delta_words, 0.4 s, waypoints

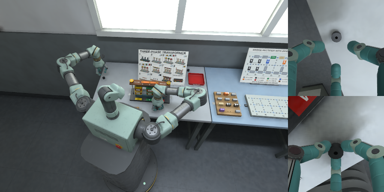R 67 1150 715, 0 100 1, 22 1 -97, 19, tips 0 -17 146, 15 9 146, -15 9 146. L -424 1086 1073, 0 100 0, 99 0 15, 43, tips 0 29 147, 25 -15 147, -26 -15 146. Base. Camera 1175, -3 81 59, 100 3 0

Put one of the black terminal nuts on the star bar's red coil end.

R left 1 up 135 away 4 ccw 20 close 15t500510495i487493494m513492493 L right 0 close 1t500500500i500500500m500500500
